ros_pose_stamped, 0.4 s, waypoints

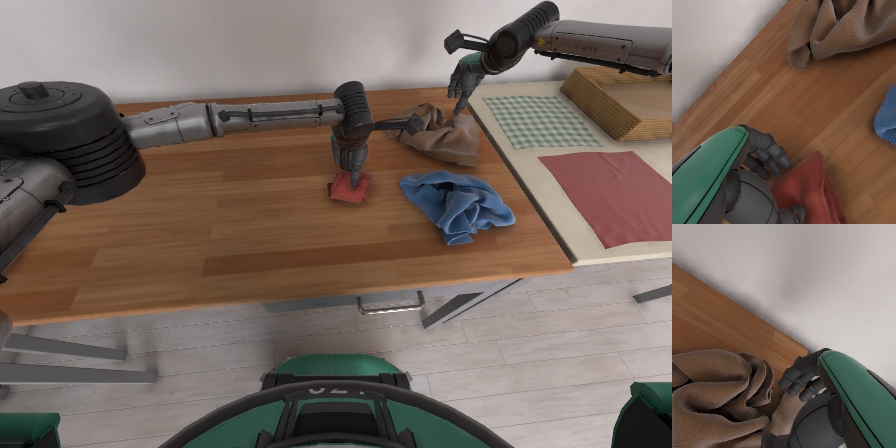R 730 -299 919, 8 -1 -100, 99 -8 9, 50, tips 15 15 125, 21 79 125, 4 79 125, -13 80 122, -28 82 110. L 561 -44 838, -14 2 -99, -99 4 14, 42, tips 15 -18 124, 21 -75 125, 4 -76 125, -13 -76 122, -28 -78 109. Base. Head 0 49. Camera 138 0 1265, 55 0 -84, 0 -100 0
right_pose: {position: {x: 0.7298, y: -0.2990, z: 0.9189}, orientation: {x: 0.733, y: 0.679, z: 0.027, w: 0.033}}
right_gripper: {position: 0.0497}
right_thumb: {thumb_x: 0.0148, thumb_y: 0.0146, thumb_z: 0.1246}
right_index: {index_x: 0.0212, index_y: 0.0793, index_z: 0.1254}
right_middle: {middle_x: 0.0041, middle_y: 0.0793, middle_z: 0.1252}
right_ring: {ring_x: -0.0128, ring_y: 0.0798, ring_z: 0.1220}
right_little: {little_x: -0.0277, little_y: 0.0815, little_z: 0.1096}
left_pose: {position: {x: 0.5607, y: -0.0437, z: 0.8383}, orientation: {x: 0.689, y: -0.721, z: -0.053, w: 0.043}}
left_gripper: {position: 0.0422}
left_thumb: {thumb_x: 0.0147, thumb_y: -0.0183, thumb_z: 0.1240}
left_index: {index_x: 0.0213, index_y: -0.0754, index_z: 0.1250}
left_middle: {middle_x: 0.0041, middle_y: -0.0756, middle_z: 0.1252}
left_ring: {ring_x: -0.0125, ring_y: -0.0763, ring_z: 0.1218}
left_little: {little_x: -0.0279, little_y: -0.0780, little_z: 0.1092}
base: {forward: 0.0000, left: 0.0000, turn_left: 0.000}
head: {pan: -0.001, tilt: 0.850}

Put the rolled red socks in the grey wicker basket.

right_gripper: {position: 0.0499}
right_thumb: {thumb_x: 0.0149, thumb_y: 0.0143, thumb_z: 0.1246}
right_index: {index_x: 0.0212, index_y: 0.0795, index_z: 0.1254}
right_ring: {ring_x: -0.0128, ring_y: 0.0800, ring_z: 0.1220}
right_little: {little_x: -0.0276, little_y: 0.0811, little_z: 0.1095}
left_pose: {position: {x: 0.5586, y: -0.0433, z: 0.8487}, orientation: {x: 0.685, y: -0.727, z: -0.037, w: 0.026}}
left_gripper: {position: 0.0519}
left_thumb: {thumb_x: 0.0153, thumb_y: -0.0127, thumb_z: 0.1240}
left_index: {index_x: 0.0213, index_y: -0.0815, index_z: 0.1250}
left_middle: {middle_x: 0.0040, middle_y: -0.0807, middle_z: 0.1252}
left_ring: {ring_x: -0.0125, ring_y: -0.0814, ring_z: 0.1218}
left_little: {little_x: -0.0279, little_y: -0.0832, little_z: 0.1093}
base: {forward: 0.0001, left: 0.0001, turn_left: 0.000}
head: {pan: -0.003, tilt: 0.848}
